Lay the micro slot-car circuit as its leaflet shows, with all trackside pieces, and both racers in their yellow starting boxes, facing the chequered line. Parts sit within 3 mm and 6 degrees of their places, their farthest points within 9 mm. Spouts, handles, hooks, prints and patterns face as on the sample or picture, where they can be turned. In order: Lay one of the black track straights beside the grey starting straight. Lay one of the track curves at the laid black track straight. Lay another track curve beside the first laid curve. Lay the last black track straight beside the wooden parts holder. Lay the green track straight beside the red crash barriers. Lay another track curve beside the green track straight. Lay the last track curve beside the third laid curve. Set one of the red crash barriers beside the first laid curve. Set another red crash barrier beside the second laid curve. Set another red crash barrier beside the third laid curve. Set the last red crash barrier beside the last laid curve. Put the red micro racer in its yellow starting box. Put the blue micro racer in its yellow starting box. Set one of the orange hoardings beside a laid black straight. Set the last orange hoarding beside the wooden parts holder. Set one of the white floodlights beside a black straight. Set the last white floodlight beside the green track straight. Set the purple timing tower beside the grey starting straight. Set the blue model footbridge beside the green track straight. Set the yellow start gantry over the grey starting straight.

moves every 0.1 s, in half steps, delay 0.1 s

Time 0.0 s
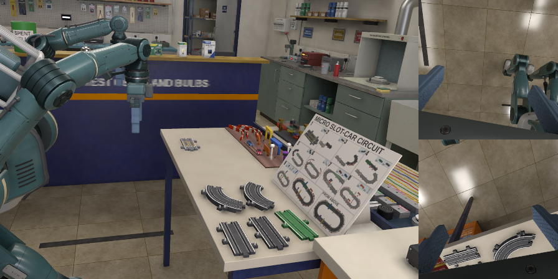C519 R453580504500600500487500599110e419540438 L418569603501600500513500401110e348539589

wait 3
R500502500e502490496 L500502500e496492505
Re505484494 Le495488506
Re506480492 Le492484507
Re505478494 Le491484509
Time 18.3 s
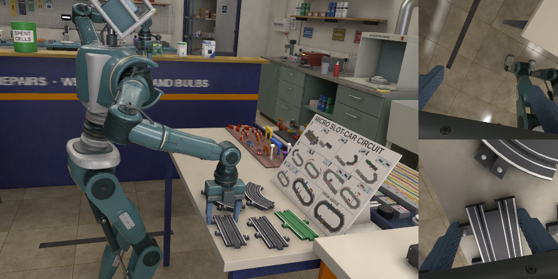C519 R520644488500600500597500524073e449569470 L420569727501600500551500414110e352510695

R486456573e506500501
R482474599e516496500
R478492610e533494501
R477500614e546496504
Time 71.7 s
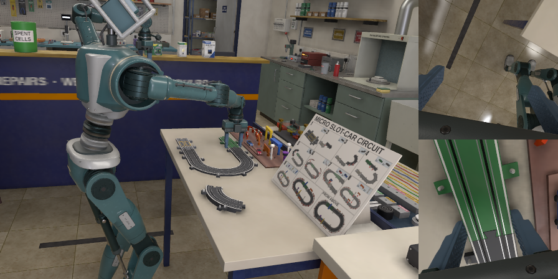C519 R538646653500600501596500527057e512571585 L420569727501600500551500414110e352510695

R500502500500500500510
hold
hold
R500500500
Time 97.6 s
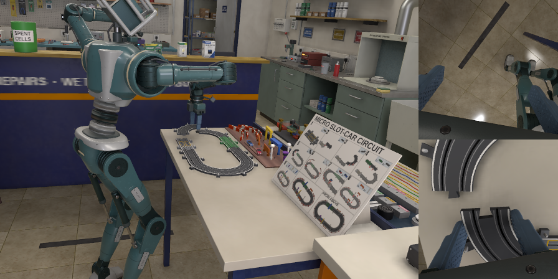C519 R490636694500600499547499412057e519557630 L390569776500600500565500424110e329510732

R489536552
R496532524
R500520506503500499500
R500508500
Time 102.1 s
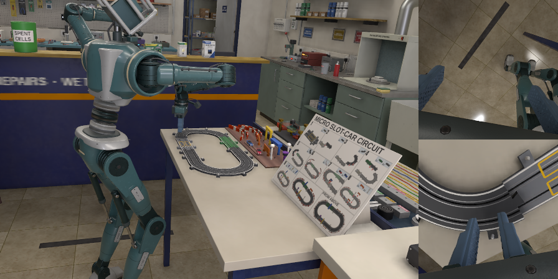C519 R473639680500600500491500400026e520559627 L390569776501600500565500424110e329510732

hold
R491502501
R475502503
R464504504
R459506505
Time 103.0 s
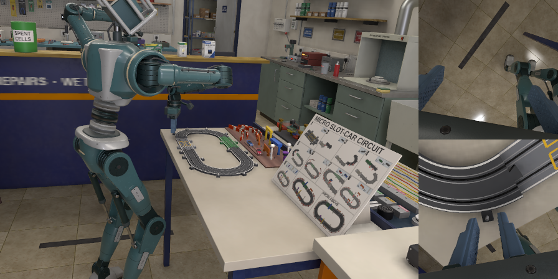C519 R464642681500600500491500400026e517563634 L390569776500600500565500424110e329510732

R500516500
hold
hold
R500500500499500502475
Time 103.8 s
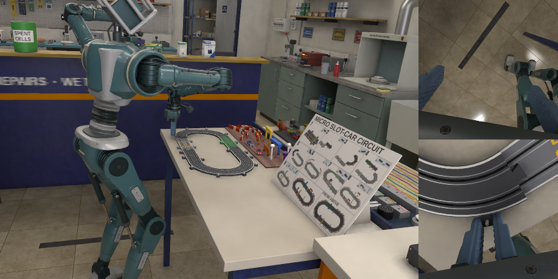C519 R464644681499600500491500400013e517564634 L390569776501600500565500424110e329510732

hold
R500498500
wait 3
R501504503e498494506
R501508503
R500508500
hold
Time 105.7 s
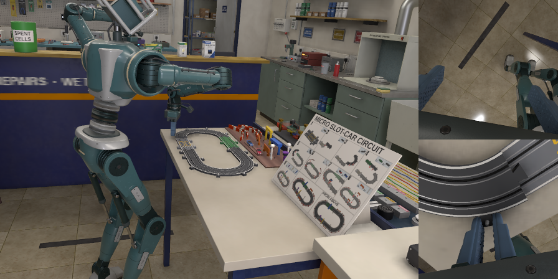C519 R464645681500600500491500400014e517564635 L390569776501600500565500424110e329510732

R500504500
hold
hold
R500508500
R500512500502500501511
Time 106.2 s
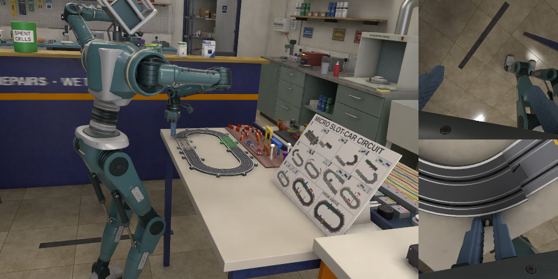C519 R465646681500600499491499400014e517564635 L390569776501600500565500424110e329510732

hold
hold
hold
R499500502
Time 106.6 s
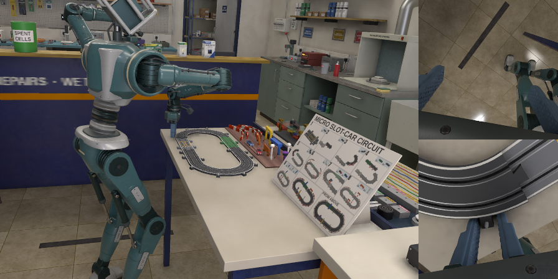C519 R465647681500600500491500400024e517565635 L390569776501600500565500424110e329510732

R499488502
R501476498500500500540
R511470485500494500540
R520472472500486500540
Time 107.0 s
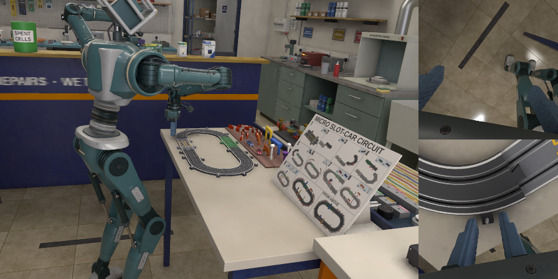C519 R465643680500600500492500400037e518563633 L390569776501600500565500424110e329510732

R529482462500478500540
R532492455500474500540
R535498452500474500540
R535500452500474500540e515484441
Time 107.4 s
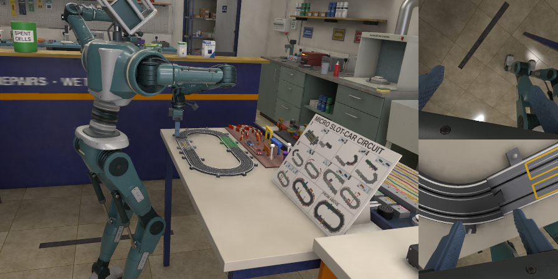C519 R472640671500600500510500400073e522559622 L390569776501600500565500424110e329510732

R532502455500476500537e512482444
R528502459500478500500
R521504470498484499500
R514506482500492500500
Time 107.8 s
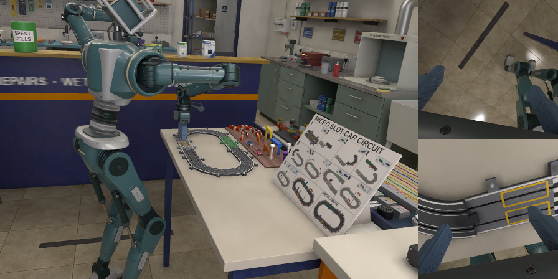C519 R478641663500600500525500403109e524557611 L390569776501600500565500424110e329510732

R506512490
R502518496500500500500
R502520501
R500518500
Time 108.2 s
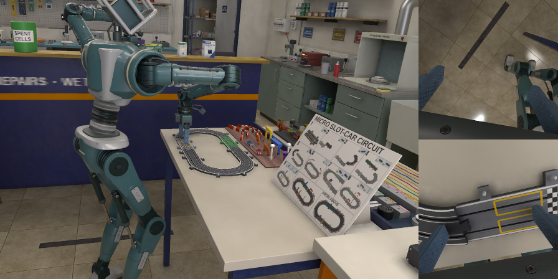C519 R479644661500600500526500404110e524559610 L390569776501600500565500424110e329510732

R500516500
R500516500
R500524500
R500528500
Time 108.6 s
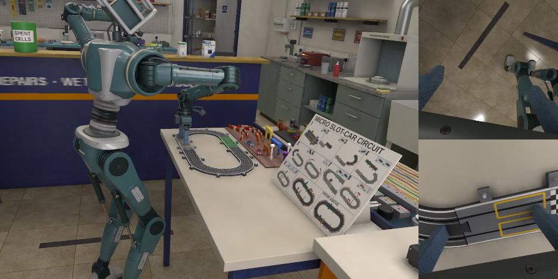C519 R479645662500600500526500403110e524559610 L390569776501600500565500424110e329510732

R500530500
R500528500
R500520500
R500510500
R500502500
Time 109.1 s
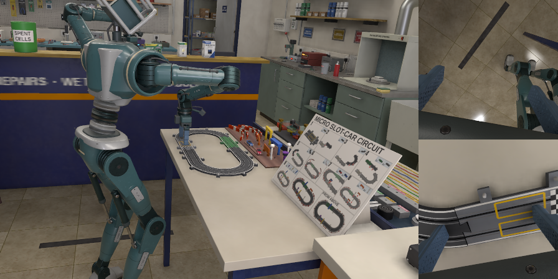C519 R479645662500600500526500403110e524559610 L390569776501600500565500424110e329510732

R500492500
R500482500
R500478500e499480497
R498486499
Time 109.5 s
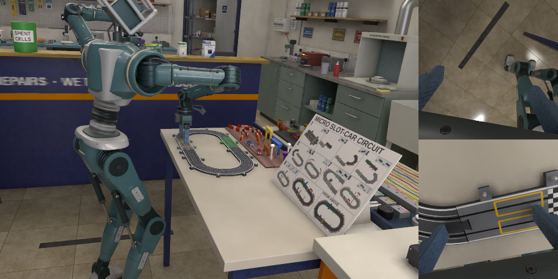C519 R479642661500600500526500403110e524557609 L390569776501600500565500424110e329510732

hold
hold
hold
R507476503500496500460
R516456509500492500460
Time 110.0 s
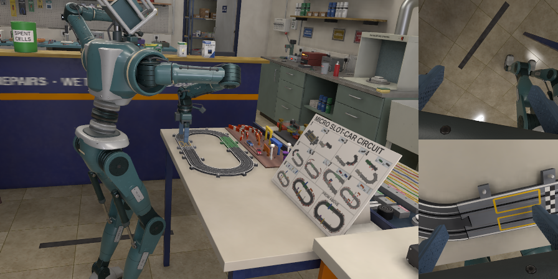C519 R478641661500600500526500404110e524556609 L390569776500600500565500424110e329510732

R540458519500482500460
R564476528500470500460
R575488533500462500460
R576496536500460500460
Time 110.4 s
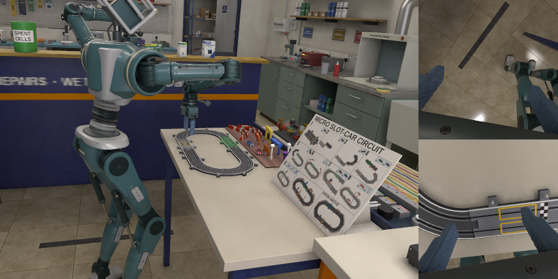C519 R488634666499600500542500409074e524551605 L390569776501600500565500424110e329510732

R576500536501460498460
R576502536501460498460
R576502536501460498460e498496514
R576500536500460500500
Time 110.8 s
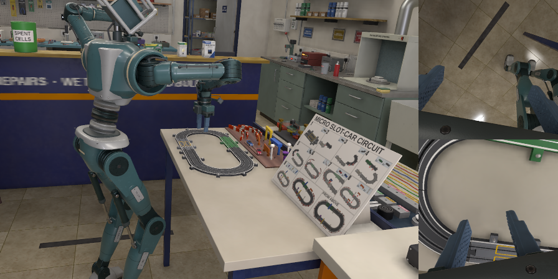C519 R504633673500600500566500425038e524551607 L390569776501600500565500424110e329510732

R578500536500460500500
R578500536501460498500
R576502536501460498500
R576500536500460500500
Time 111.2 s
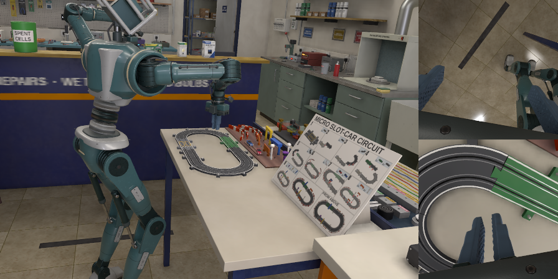C519 R521633681500600500585500447012e524553611 L390569776501600500565500424110e329510732

R576500536500460500500
R577502534501460498500
R576502536501460498500
R576504536500460500500
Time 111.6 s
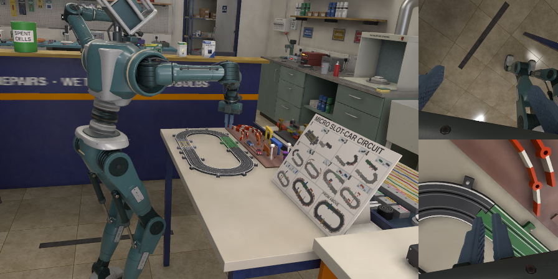C519 R537633688500600500596500473012e522557620 L390569776501600500565500424110e329510732

R576508536501460498500
R571518532501462498500
R551524523501474498500
R530528512501486498500
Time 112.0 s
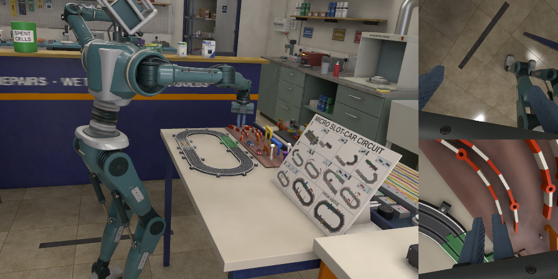C519 R552636695499600500600501500012e518563632 L390569776500600500565500424110e329510732

R513518505
hold
R502500501500500500500
hold
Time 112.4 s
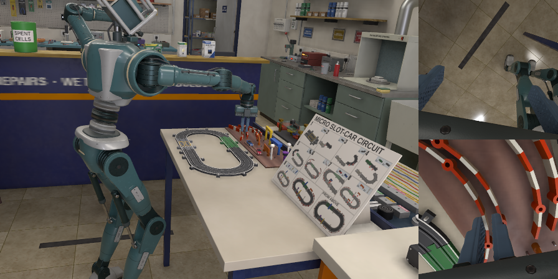C519 R554639696500600500600500504012e517565634 L390569776500600500565500424110e329510732

hold
R493508495
R489516491
R490522492
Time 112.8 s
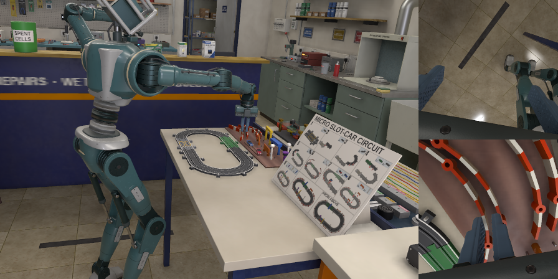C519 R553640696500600500600500504012e518565633 L390569776501600500565500424110e329510732

R495522496500502500500
hold
R497522497499500502488
hold
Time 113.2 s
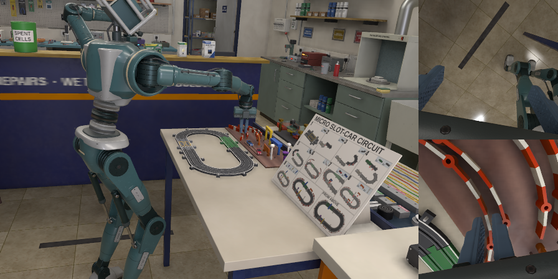C519 R553641695502600501600498503011e518565632 L390569776501600500565500424110e329510732

hold
hold
hold
hold
R495498496
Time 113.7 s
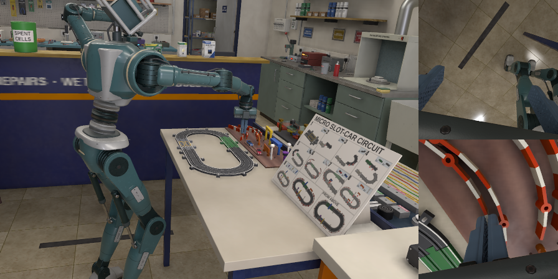C519 R553641695501600501600499503003e518566632 L390569776501600500565500424110e329510732

R492476492498502504500
R490452477499514502500
R483444458500528500500
R476462443500536500500e522456427 Le500498500
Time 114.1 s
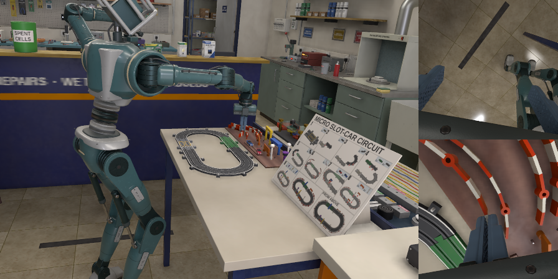C519 R551633691500600500600500493003e521560624 L390569776501600500565500424110e329510732

R472482437500538500500
R471492434499538502500
R471496434499538502500
R471500434499540502500
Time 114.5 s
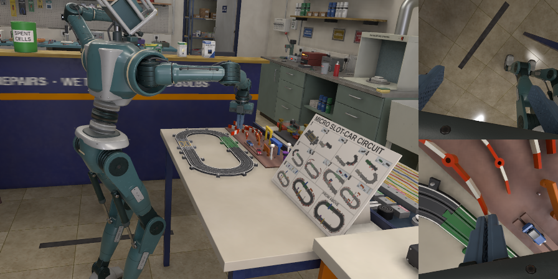C519 R545631677500600500594500466003e524554608 L390569776500600500565500424110e329510732

R471500434500540500500
R471500434500538500500
R471500434498538499500
R471500434497540501500
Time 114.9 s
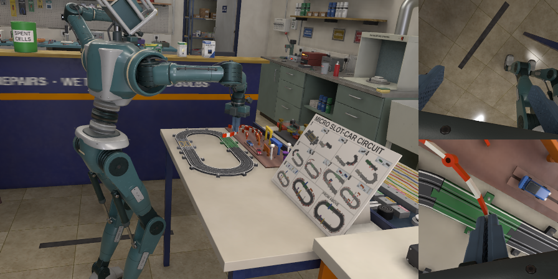C519 R539631665501600501583500444003e524553596 L390569776501600500565500424110e329510732

R471500434499540502500
R473500435500538500500e485494436
R471500434500538500500
R471500434500538500500
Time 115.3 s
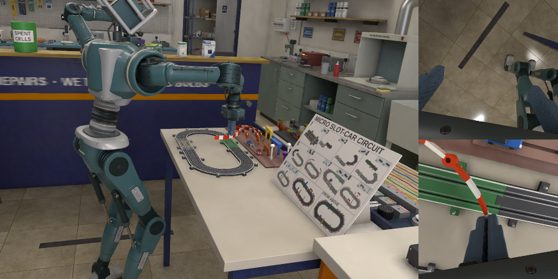C519 R533631649501600500561500420003e520552579 L390569776501600500565500424110e329510732

R471502434499540502500
R473500435499540502500
R471498434500538500500
R471500434500538500500
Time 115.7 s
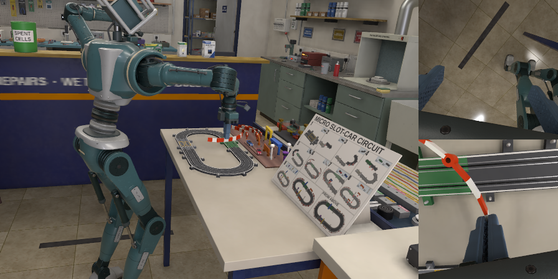C519 R526631635500600500535500406003e514554564 L390569776501600500565500424110e329510732

R471500434498538499500
R471500434497538501500
R471500434500538500500
R472500432500538500500
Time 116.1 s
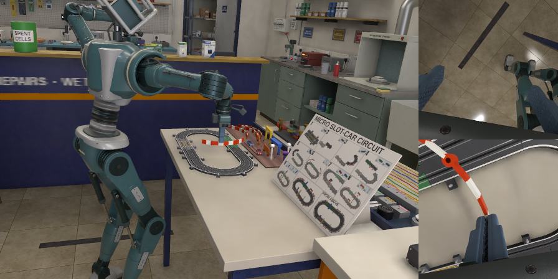C519 R520631621501600500508500400003e504558550 L390569776501600500565500424110e329510732

R471500434500540500500
R473500435499540502500e430528445
R473500435499538502500
R471500434498538499500
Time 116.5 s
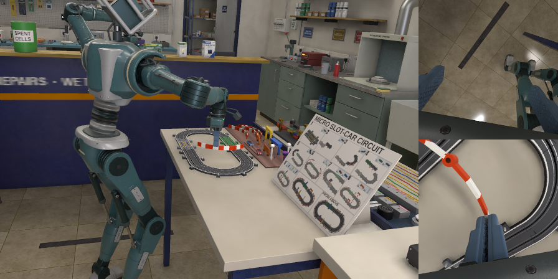C519 R514631607500600500479500402003e489563537 L390569776501600500565500424110e329510732

R469500433498538499500
R471500434500538500500
R471504434499538502500e411520470
R473512435498536499500e412516477
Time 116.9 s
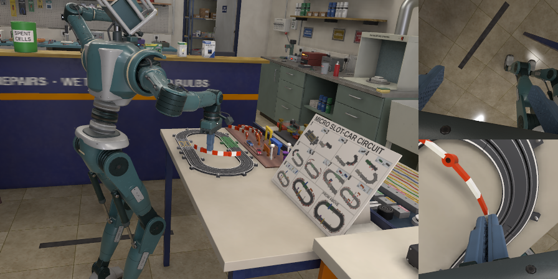C519 R508631593500600500453500412003e470568529 L390569776501600500565500424110e329510732

R475520440498534499500e417510481
R482526456500522500500e440502488
R488528476500512500500e471502497
R497518490
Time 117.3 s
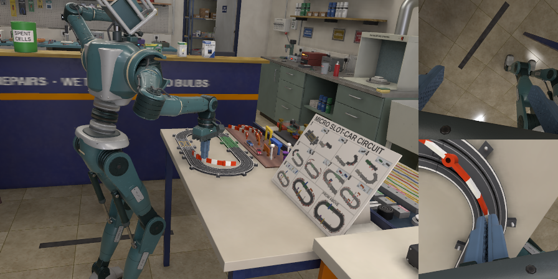C519 R504636584500600500438500421003e457569526 L390569776501600500565500424110e329510732

hold
R500500500
hold
R498500499
R494502489
